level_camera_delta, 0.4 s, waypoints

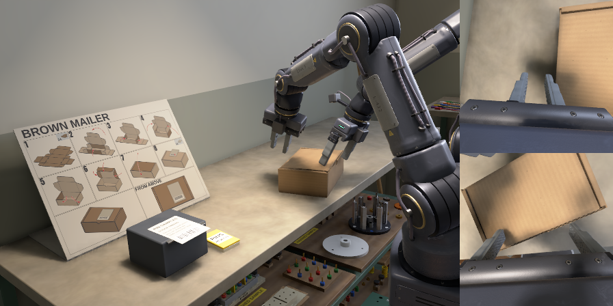R 277 365 1141, -36 91 20, 68 12 72, 110. L 128 339 1198, -11 90 42, 84 31 -45, 28. Base. Camera 1297, -1 28 96, 100 5 0

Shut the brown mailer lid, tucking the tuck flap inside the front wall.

R486468527501485484461 L461496402504499514500 B500500500
